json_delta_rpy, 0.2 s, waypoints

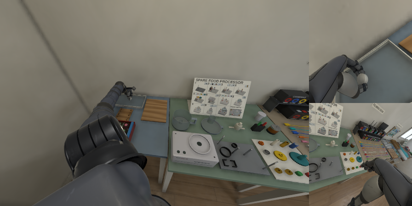R 542 -154 352, 0 0 -100, 100 0 0, 96, tips 15 -12 123, 21 106 124, 4 106 125, -13 107 122, -28 104 102. L 362 833 45, 0 0 -100, -68 -73 0, 22, tips 15 -27 124, 23 -64 125, 6 -65 125, -9 -40 59, -21 -40 53. Base. Head 54 41. Camera 99 68 660, 44 61 -66, 81 -59 0

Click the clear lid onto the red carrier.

{"right": {"position": {"x": 0.0, "y": -0.1, "z": 0.0}, "thumb": {"thumb_x": 0.0, "thumb_y": 0.1, "thumb_z": 0.0}}, "left": {"position": {"x": 0.1, "y": 0.2, "z": 6.7}, "grip": 0.08, "thumb": {"thumb_x": 4.3, "thumb_y": -36.0, "thumb_z": -16.2}, "index": {"index_x": -3.0, "index_y": 21.1, "index_z": -8.0}, "middle": {"middle_x": -0.7, "middle_y": 18.1, "middle_z": -8.1}, "ring": {"ring_x": -0.1, "ring_y": -0.1, "ring_z": -0.4}, "little": {"little_x": 0.4, "little_y": 0.1, "little_z": 0.0}}, "base": {"forward": 0.0, "left": 0.1, "turn_left": 0.0}, "head": {"pan": -0.1, "tilt": 0.0}}
